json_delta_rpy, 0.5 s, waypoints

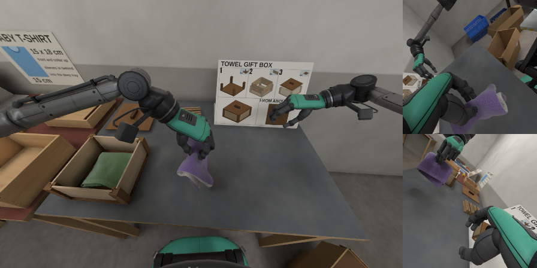R 507 -322 142, 9 34 -94, 24 91 35, 43, tips 15 18 124, 24 76 125, 6 76 125, -10 40 66, -22 39 60. L 354 -1 174, 0 -3 -100, 15 99 -3, 11, tips 14 -33 123, 24 -59 126, 6 -60 125, -10 -43 56, -22 -42 51. Base. Head -3 40. Camera 142 -4 487, 67 -3 -74, -4 -100 1

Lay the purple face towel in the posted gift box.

{"right": {"position": {"x": -0.1, "y": -0.1, "z": -0.3}, "thumb": {"thumb_x": -0.1, "thumb_y": -0.3, "thumb_z": 0.1}, "index": {"index_x": -0.1, "index_y": 0.5, "index_z": 0.2}, "middle": {"middle_x": -0.3, "middle_y": 0.8, "middle_z": 0.1}, "ring": {"ring_x": -0.3, "ring_y": 0.4, "ring_z": -0.2}, "little": {"little_x": 0.4, "little_y": 0.0, "little_z": -0.7}}, "left": {"position": {"x": 23.6, "y": 140.5, "z": -1.1}, "rotation": {"roll": -0.3, "pitch": 0.5, "yaw": 1.5}, "grip": 0.01, "thumb": {"thumb_x": 2.4, "thumb_y": -15.0, "thumb_z": -5.0}, "index": {"index_x": -1.4, "index_y": 8.8, "index_z": -3.2}, "middle": {"middle_x": -0.7, "middle_y": 6.9, "middle_z": -2.9}, "ring": {"ring_x": -0.1, "ring_y": 0.4, "ring_z": 0.2}, "little": {"little_x": 0.7, "little_y": 0.8, "little_z": 0.2}}}
